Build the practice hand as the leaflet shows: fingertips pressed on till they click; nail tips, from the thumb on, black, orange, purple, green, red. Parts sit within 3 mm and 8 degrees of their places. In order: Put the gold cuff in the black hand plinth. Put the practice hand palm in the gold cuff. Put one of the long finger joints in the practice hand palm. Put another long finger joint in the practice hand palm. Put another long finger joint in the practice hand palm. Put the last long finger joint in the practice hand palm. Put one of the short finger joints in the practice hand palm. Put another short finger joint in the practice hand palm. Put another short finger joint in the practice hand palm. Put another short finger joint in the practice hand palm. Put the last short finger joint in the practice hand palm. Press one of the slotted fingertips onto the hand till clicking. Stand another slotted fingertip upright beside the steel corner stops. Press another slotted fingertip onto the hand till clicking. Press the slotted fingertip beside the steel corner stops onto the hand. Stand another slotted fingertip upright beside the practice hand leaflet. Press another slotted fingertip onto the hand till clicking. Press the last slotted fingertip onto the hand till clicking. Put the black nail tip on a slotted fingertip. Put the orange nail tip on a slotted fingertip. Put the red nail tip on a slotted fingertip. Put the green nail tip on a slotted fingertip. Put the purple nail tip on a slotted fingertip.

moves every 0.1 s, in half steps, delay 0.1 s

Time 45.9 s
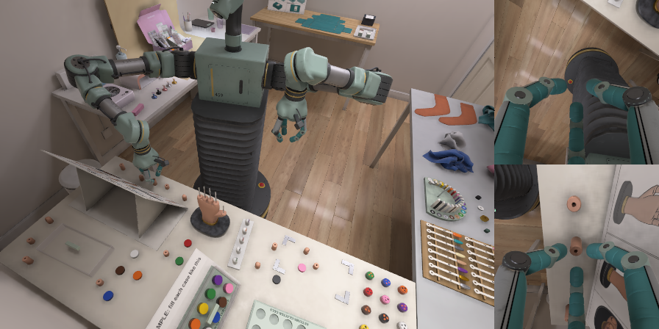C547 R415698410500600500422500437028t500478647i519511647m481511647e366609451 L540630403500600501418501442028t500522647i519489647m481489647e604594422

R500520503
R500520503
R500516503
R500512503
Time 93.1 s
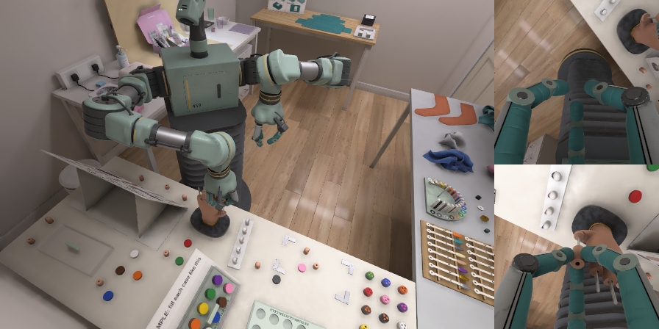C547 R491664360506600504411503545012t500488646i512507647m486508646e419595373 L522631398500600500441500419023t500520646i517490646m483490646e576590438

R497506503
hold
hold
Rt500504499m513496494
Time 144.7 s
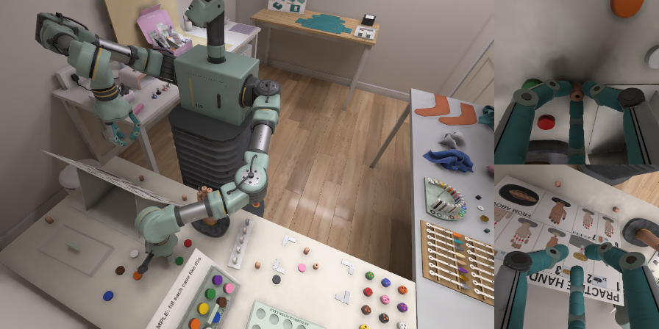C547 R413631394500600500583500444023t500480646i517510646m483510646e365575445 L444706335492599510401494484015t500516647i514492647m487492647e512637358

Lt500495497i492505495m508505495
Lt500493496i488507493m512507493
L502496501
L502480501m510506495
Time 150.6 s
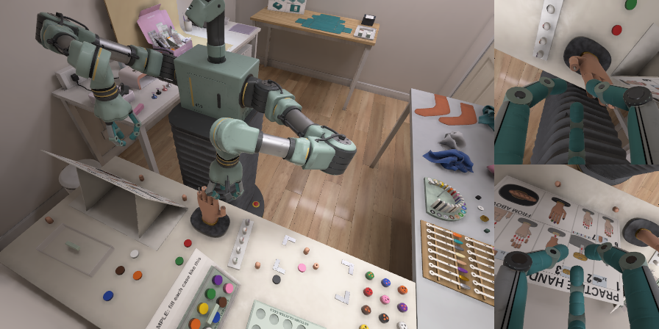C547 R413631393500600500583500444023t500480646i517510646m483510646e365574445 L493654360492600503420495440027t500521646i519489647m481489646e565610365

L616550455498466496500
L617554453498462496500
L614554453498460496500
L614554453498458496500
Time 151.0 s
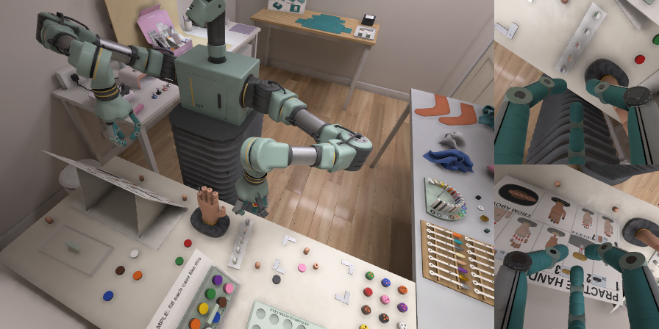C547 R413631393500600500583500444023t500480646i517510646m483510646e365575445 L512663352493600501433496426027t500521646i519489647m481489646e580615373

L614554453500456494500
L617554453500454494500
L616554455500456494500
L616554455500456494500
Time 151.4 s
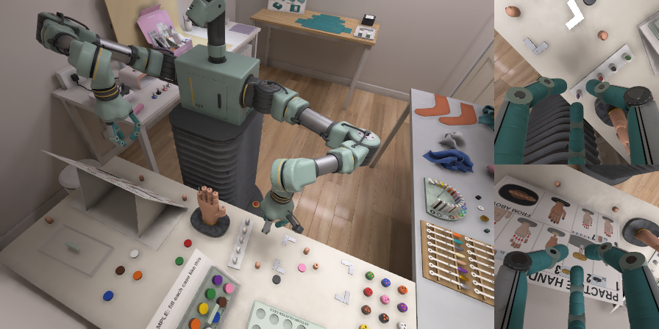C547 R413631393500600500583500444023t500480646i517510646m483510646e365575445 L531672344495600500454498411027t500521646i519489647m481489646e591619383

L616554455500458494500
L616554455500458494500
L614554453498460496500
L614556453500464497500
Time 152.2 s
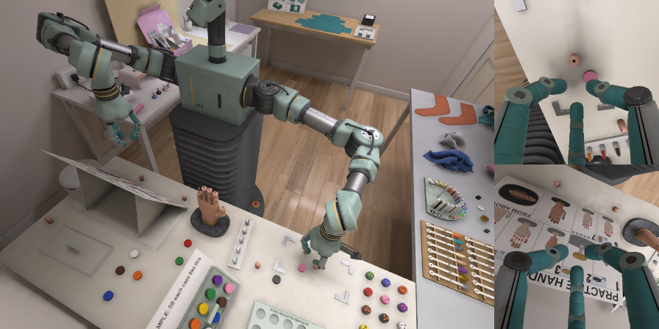C547 R413631393500600500583500444023t500480646i517510646m483510646e365575445 L568692329499600500494500400028t500522646i519489647m481489646e599624392

L521528494
L508512499498496499500
L502502501
hold
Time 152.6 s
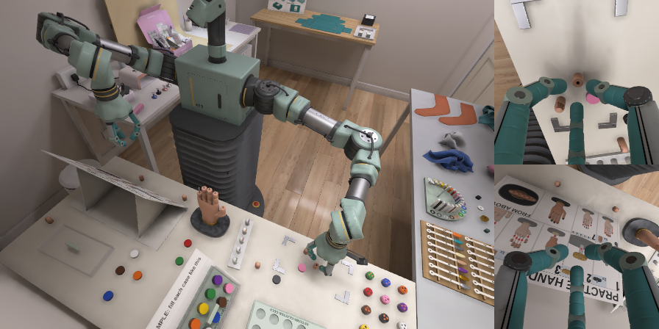C547 R413631393500600500583500444023t500480646i517510646m483510646e365575445 L572697327500600500498500400028t500521646i519489647m481489646e599626392

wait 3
L497496503
hold
L497496503
L497496503
hold
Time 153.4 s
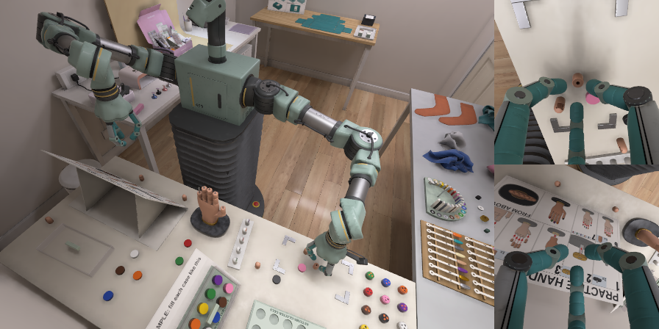C547 R413631393500600500583500444023t500480646i517510646m483510646e365575445 L572697327500600500499500400028t500521646i519489647m481489646e599626392

hold
L496508502
L493520502
L495532503
L496536502
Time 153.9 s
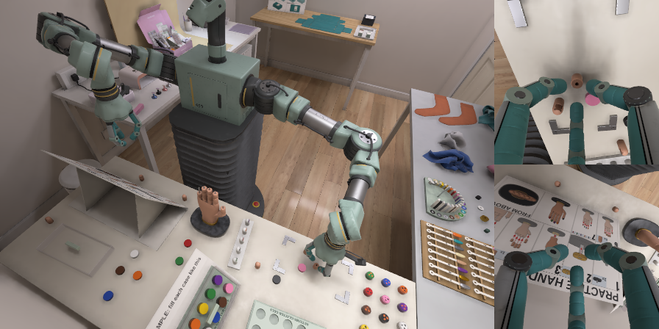C547 R413631393500600500583500444023t500480646i517510646m483510646e365575445 L571699327500600500499500400028t500522646i519489647m481489646e599626391

L499534502
L500526503
L499518504
L499512504t500497500i496502500m503502500
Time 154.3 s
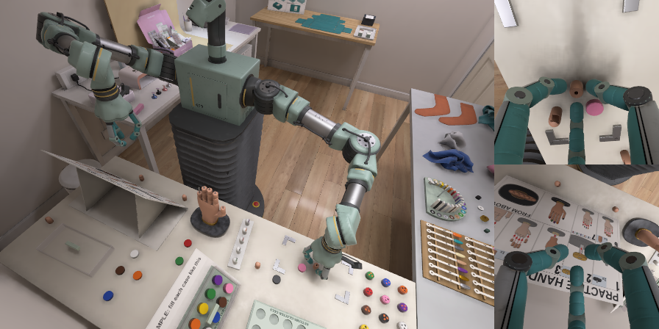C547 R413631393500600500583500444023t500480646i517510646m483510646e365575445 L571705327500600500499500400028t500521646i519489647m481489646e598628390

Lt500496500i495502500m504502500
Li495502500m504502500
L499498502t500496501i495503500m504502500
Lt500496501i495503500m504502500
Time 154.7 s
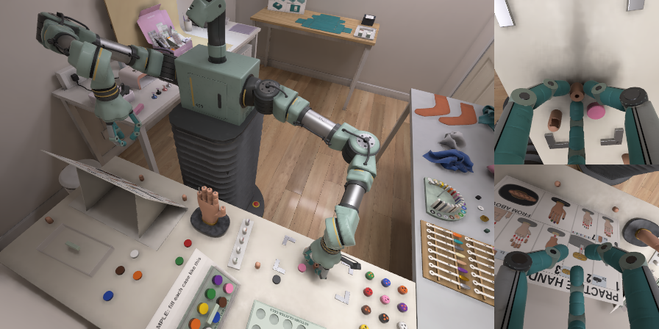C547 R413631393500600500583500444023t500480646i517510646m483510646e365575445 L571706327500600500499500400019t500518646i515491647m484491647e598628390

Lt500496500i495503500m504502500
Lt500499499i499501499m501500499
Lt500496498i495503497m505503498
Lt500493496i491506494m509505495
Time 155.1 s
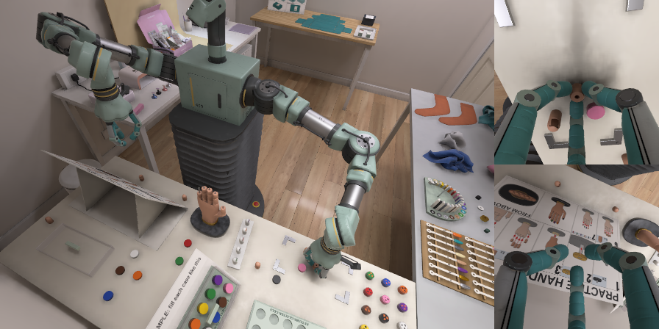C547 R413631393500600500583500444023t500480646i517510646m483510646e365575445 L571706327500600500499500400015t500516647i513492647m486492647e598628390

Lt500490496i488507493m511507494
L500492503500502500500t500491496
L497476503500504500500
L495456506500508500500m511506494
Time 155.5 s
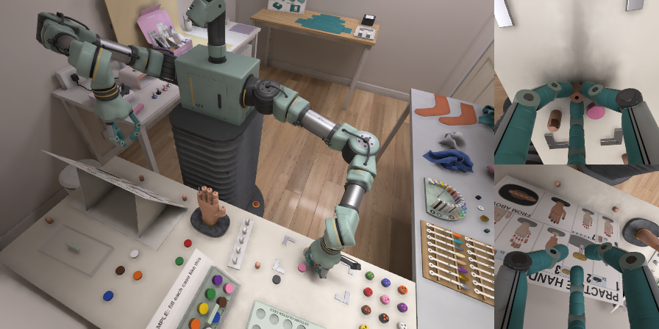C547 R413631393500600500583500444023t500480646i517510646m483510646e365575445 L571706327500600500498500400013t500514646i512493646m487493646e598628390

L480428520500516500500t500495497i493504496m508504496
L461408535500528500500
L440402557500540500500
L423408571500548500500t500494498i492505496
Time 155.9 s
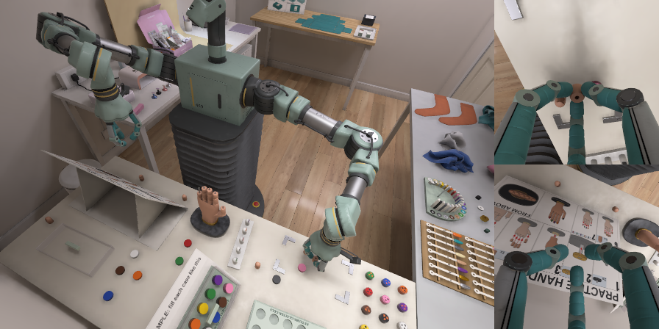C547 R413631393500600500583500444023t500480646i517510646m483510646e365575445 L567695330500600500488500401013t500515646i512493646m487493646e599626392

L411420582500556500500t500493497i491505495m509505495
L403428585501562498500t500492497i490506495m510505495
L397432586501566498500i489506494m511506494
L394434583500570500500
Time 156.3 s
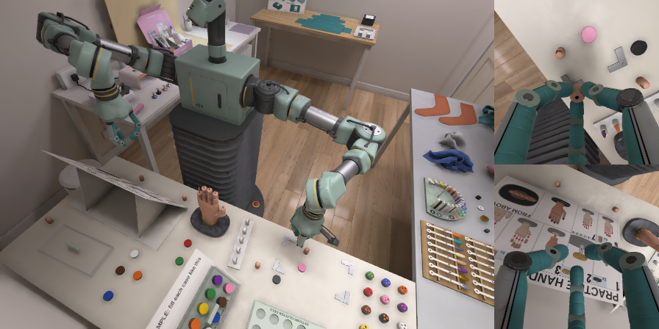C547 R413631393500600500583500444023t500480646i517510646m483510646e365575445 L553682342500600500457500410013t500515646i512493646m487493646e601623395

Re501504496 L391436578500574500500e470482461
L388436575502576501500t500492496
L385436569503578500500
L383436563503578500500
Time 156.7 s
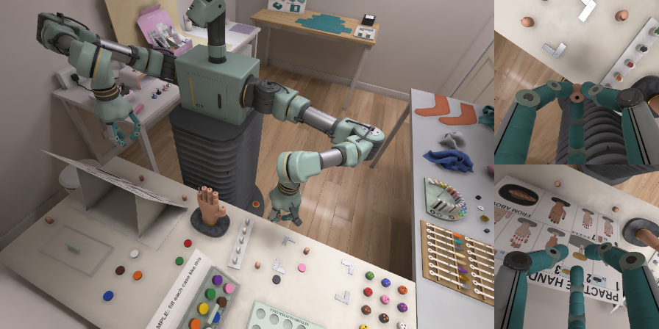C547 R413631393500600500583500444023t500480646i517510646m483510646e365575445 L535672355500600499424500435013t500514646i512493646m487493646e597620389

L379436557500578500500
L376434552500578500500
L373434546500576500500t500495498i493504497m508504496
L373434541502574501500
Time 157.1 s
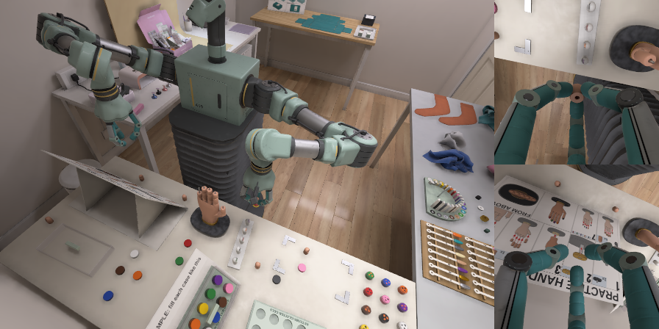C547 R413631393500600500583500444023t500480646i517510646m483510646e365575445 L515662363500600499403500474012t500514646i512493646m487493646e585616377

L371436534502570501500
L370438528502568501500i492504496
L366442524500562500500
L365450521500558500500
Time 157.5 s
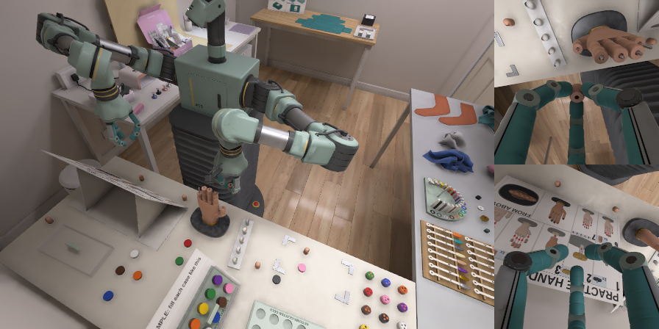C547 R413631393500600500583500444023t500480646i517510646m483510646e365575444 L494652368500600500401500514013t500515646i512493647m487493646e565608366

L377472518500548500500
L395496515499538502500
L427520511499528502500
L458532509500518503500
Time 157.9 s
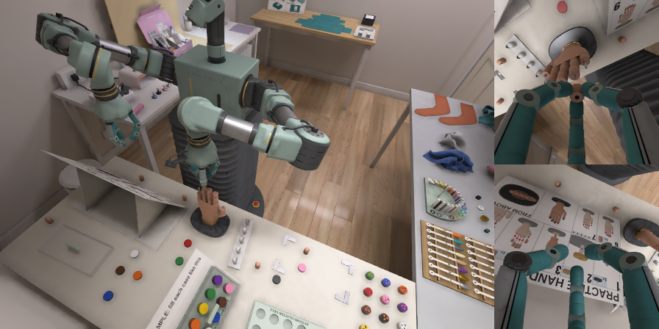C547 R413631393500600500583500444023t500480646i517510646m483510646e365575445 L474648370501600500408501540013t500515646i512493647m487493646e544601360

L482528506502510501500
hold
L499506502500502500500
hold
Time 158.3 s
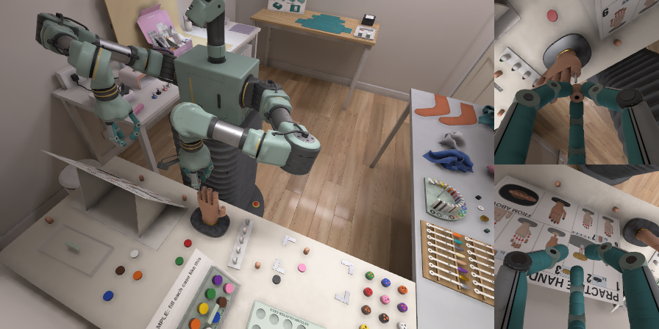C547 R413631393500600500583500444023t500480646i517510646m483510646e365575445 L470652371500600501411500545013t500515646i512493647m487493646e538604358

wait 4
L503498503
hold
L503498503
hold
hold
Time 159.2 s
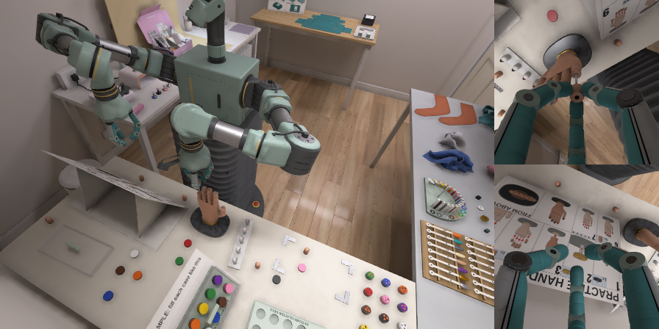C547 R413631393500600500583500444023t500480646i517510646m483510646e365575445 L470653371500600500411500546013t500515646i512493647m487493646e538604358

L503502503496502505500
L503506503493502508500
L503510503
L503512503
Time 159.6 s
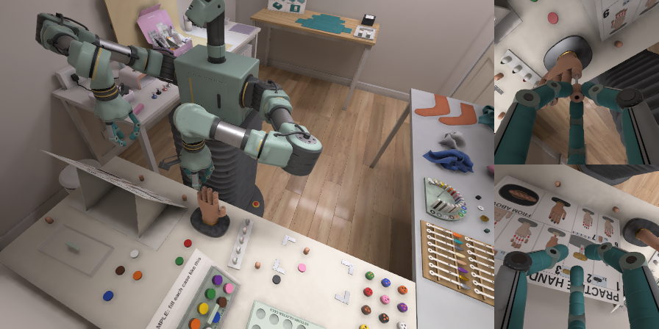C547 R413631393500600500583500444023t500480646i517510646m483510646e365575445 L471653371498600498411499546013t500515646i512493647m487493646e540605358

L502514501
L502514501
L500514503
L500510503
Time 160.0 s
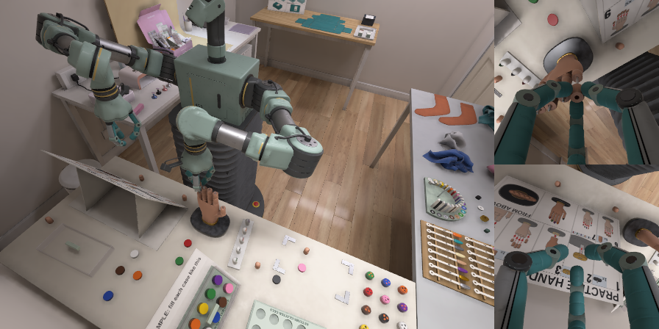C547 R413631393500600500583500444023t500480646i517510646m483510646e365575445 L471656371497600498411498546013t500515646i512493647m487493646e541607358

L500506503
hold
hold
hold
L500510503
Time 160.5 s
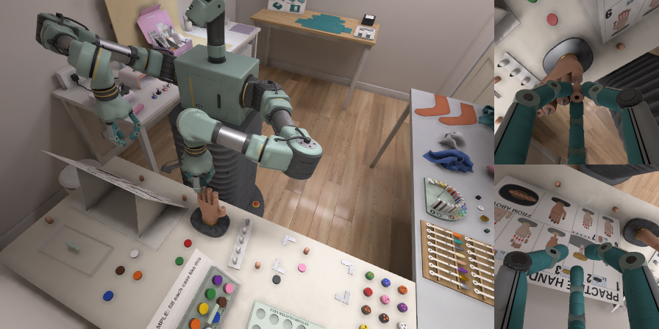C547 R413631393500600500583500444023t500480646i517510646m483510646e365575445 L471657371497600498411498546013t500515646i512493647m487493646e541608358

L500522503
L502532501
L502532501t500496498i493502497m506503497
L502522501t500499499i498501499m502501499
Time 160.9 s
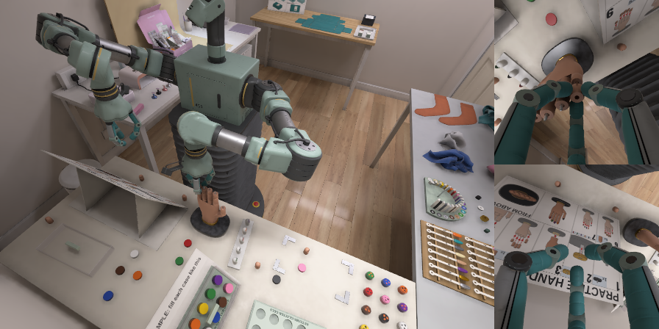C547 R413631393500600500583500444023t500480646i517510646m483510646e365575445 L471660371497600498411498546013t500515646i512493647m487493646e541610358

Lt500501500i501500500m499500500
Lt500502500i502499500m498499500
Lt500503500i503498500m497498500
L500498503
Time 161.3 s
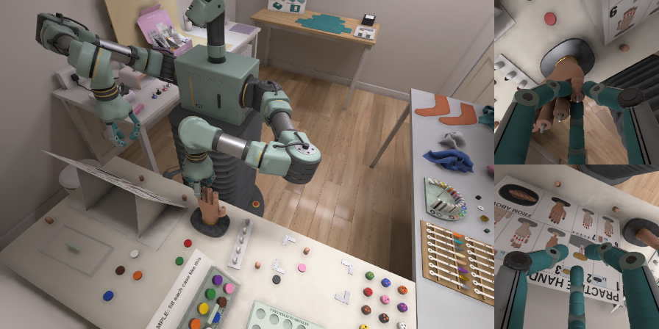C547 R413631393500600500583500444023t500480646i517510646m483510646e365575445 L471663371497600498411498546016t500517647i513492647m486492646e541612358

Li503498500m499499500
Lt500501500i502499500
L500494503
L500478503m499500500
L500460503t500503500i502499500m497498500
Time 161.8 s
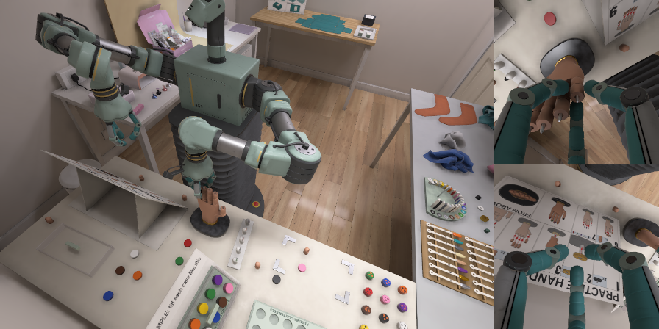C547 R413631393500600500583500444023t500480646i517510646m483510646e365575445 L471663371497600498411498546022t500519646i517490647m484491646e541612358

L503438500
L508426497i502499500
L528428479
L551442459
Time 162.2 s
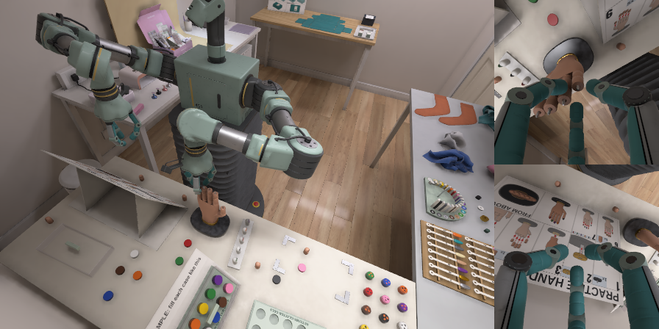C547 R413631393500600500583500444023t500480646i517510646m483510646e365575445 L471656370497600498411498546027t500522647i518489647m481489646e541606358

L578468438
L596490422
L606510414
L608522411
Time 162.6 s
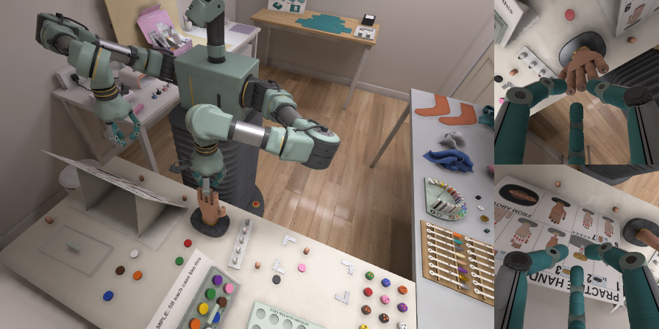C547 R413631394500600500583500444023t500480646i517510646m483510646e365575445 L482649362497600498411498546028t500522647i519489647m481489646e553602362

L608530411
L607536413
L600542417
L592546424
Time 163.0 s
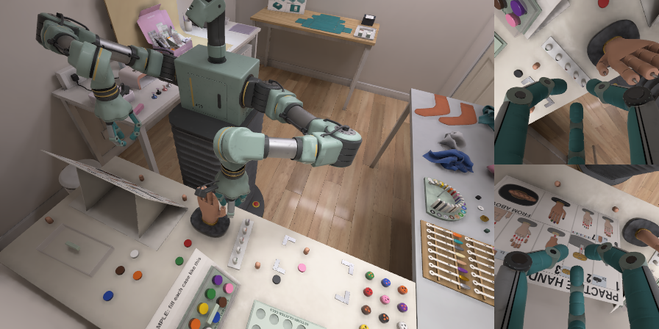C547 R413631393500600500583500444023t500480646i517510646m483510646e365575445 L499653347496600498411498546028t500522647i519489647m481489646e568605368

L570548444
L547542464
L523528483
hold
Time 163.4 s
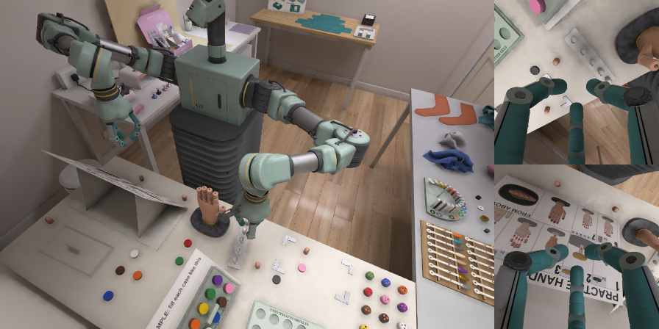C547 R413631393500600500583500444023t500480646i517510646m483510646e365575445 L512661336497600498411498546028t500522647i519489647m481489646e576610371

hold
hold
hold
hold
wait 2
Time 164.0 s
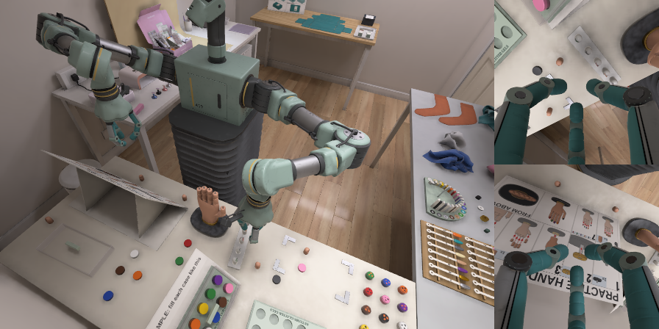C547 R413631393500600500583500444023t500480646i517510646m483510646e365575445 L513663335497600498411498546028t500522647i519489647m481489646e576611371

L496496505
hold
hold
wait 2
B499496504
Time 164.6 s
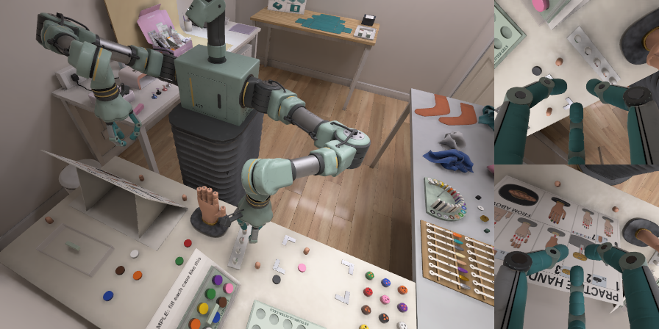C547 R413631393500600500583500444023t500480646i517510646m483510646e365575445 L513663335497600498411498546028t500522647i519489647m481489646e576611371

B498485515
B497469530
B496456543
B495447551
